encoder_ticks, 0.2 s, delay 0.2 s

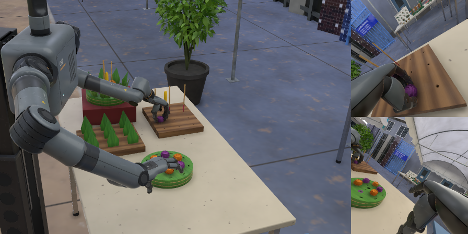R joints 50 85 -89 109 -125 -18 -156, 470 -165 172, 29 41 -87, 66 57 49, 96, tips 17 -13 122, 29 106 123, 6 107 125, -18 107 121. L joints -23 40 -5 104 3 -54 62, 414 490 49, 0 1 -100, -76 -65 0, 27, tips 17 -25 123, 26 -69 124, 6 -68 124, -13 -41 61. Torso joints 767. Base. Camera 547 -1357 1038, -3 88 -47, 100 5 3
2616,3018,1037,3292,626,1847,276,96,17,-13,122,29,106,123,6,107,125,-18,107,121,1788,2498,1988,3231,2079,1434,2751,27,17,-25,123,26,-69,124,6,-68,124,-13,-41,61,767,0,0,2048

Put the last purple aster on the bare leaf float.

2616,3019,1037,3292,626,1847,276,96,17,-13,122,29,106,124,6,107,125,-18,107,121,1780,2508,2000,3260,2093,1413,2745,12,18,-38,121,25,-62,123,6,-61,123,-13,-41,58,767,0,0,2048
